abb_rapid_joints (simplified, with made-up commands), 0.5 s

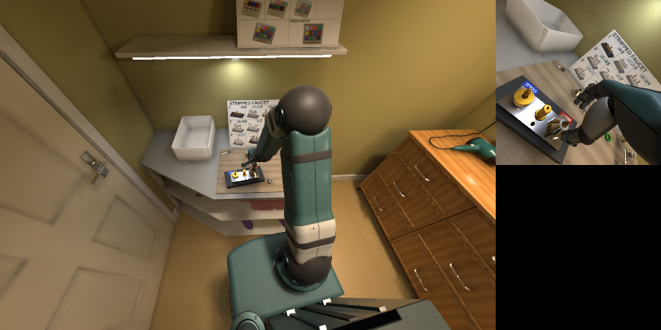R joints 0 29 126 -12 -1, 553 14 124, 0 -1 -100, 100 2 0, 58, tips 15 10 125, 24 83 125, 7 83 125. Torso joints 655. Base. Head -12 52. Camera 12 157 821, 61 -13 -78, -21 -98 0
MoveAbsJ [0.0,29.0,126.0,-11.9,-1.3], v10, fine, tool0;
g_MoveTo 57.8;
Set_thumb [15.0,10.3,124.6];
Set_index [23.8,82.8,125.5];
Set_middle [6.6,83.4,125.1];
Set_torso [655.5];
Set_base [0.0,0.0,0.0];
Set_head [-12.1,51.6];

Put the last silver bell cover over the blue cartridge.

MoveAbsJ [0.4,41.8,102.5,-1.0,-0.4], v300, fine, tool0;
Set_thumb [15.0,10.4,124.6];
Set_index [23.8,83.3,125.5];
